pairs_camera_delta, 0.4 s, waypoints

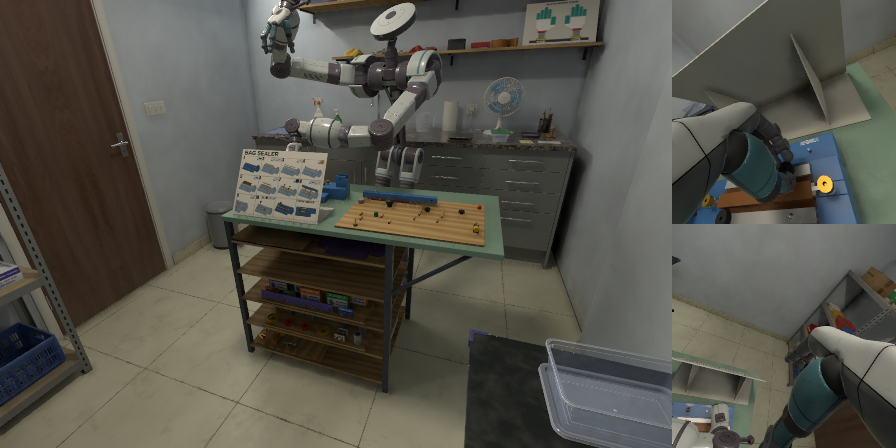R -248 -787 1527, 4 91 41, -62 34 -70, 119, tips 21 -14 152, 30 130 154, 6 130 155. L -220 -232 1702, 5 91 40, 0 -41 91, 15, tips 22 -41 153, 33 -77 154, 9 -76 154. Base. Camera 1395, -4 -91 -41

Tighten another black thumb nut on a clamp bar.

R: position x=+0 y=+0 z=+0 thumb thumb_x=+0 thumb_y=+0 thumb_z=+0 | L: position x=+1 y=-1 z=-1 rotation rx=+1.6 ry=+28.5 rz=+12.5 grip=-15 thumb thumb_x=+0 thumb_y=-13 thumb_z=-4 index index_x=+0 index_y=+5 index_z=-1 middle middle_x=+0 middle_y=+5 middle_z=-2 | base forward=+0 left=+0 turn_left=+0.0
